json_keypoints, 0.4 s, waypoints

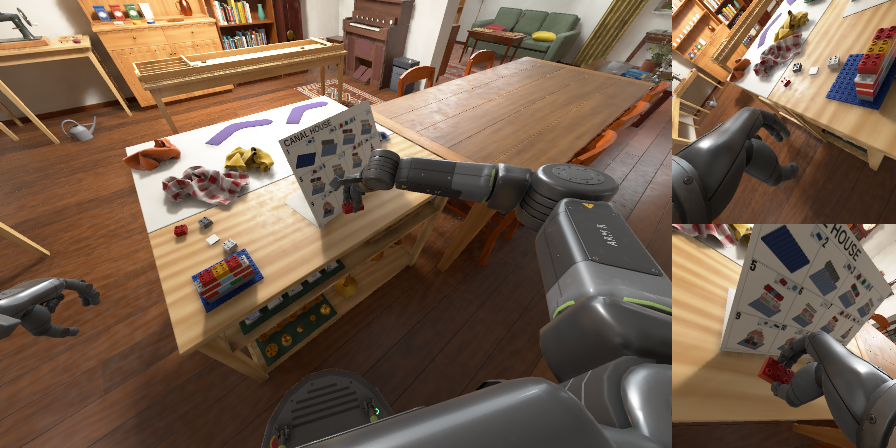R 574 -192 101, 0 -1 -100, 100 9 0, 25, tips 15 26 124, 23 66 125, 6 66 125, -10 42 56, -22 41 51. L 361 430 131, 0 0 -100, -100 9 0, 42, tips 15 -18 124, 24 -75 125, 7 -75 126, -10 -41 66, -21 -39 60. Base. Head -13 46. Camera 94 -17 586, 64 -16 -75, -23 -97 1
{"right": {"points": [573.2, -190.8, 220.9, 550.9, -193.8, 100.8, 596.1, -189.8, 100.9], "thumb": [15.1, 25.9, 124.1], "index": [23.0, 66.2, 125.5], "middle": [6.3, 66.3, 125.0], "ring": [-10.2, 42.1, 56.2], "little": [-21.7, 41.5, 51.2]}, "left": {"points": [360.8, 430.7, 250.6, 329.8, 433.3, 130.7, 391.6, 427.4, 130.6], "thumb": [14.7, -17.9, 124.3], "index": [24.1, -74.8, 125.1], "middle": [6.6, -75.1, 125.6], "ring": [-9.6, -40.6, 66.0], "little": [-21.0, -39.4, 59.7]}, "base": [0.0, 0.0, 0.000], "head": [-0.234, 0.803]}

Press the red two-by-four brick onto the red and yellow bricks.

{"right": {"points": [543.3, -102.3, 240.9, 528.3, -105.0, 120.8, 558.6, -99.9, 120.9], "thumb": [19.4, 60.8, 110.0], "index": [20.9, 47.4, 119.2], "middle": [5.5, 48.7, 117.3], "ring": [-10.1, 43.5, 55.5], "little": [-21.3, 41.5, 51.1]}, "left": {"points": [359.5, 430.2, 250.9, 329.0, 433.3, 130.8, 391.4, 427.4, 131.1], "thumb": [14.8, -18.2, 124.3], "index": [24.1, -75.4, 125.1], "middle": [6.6, -75.0, 125.6], "ring": [-9.6, -40.5, 65.7], "little": [-21.2, -39.5, 59.5]}, "base": [-0.1, 0.0, 0.000]}
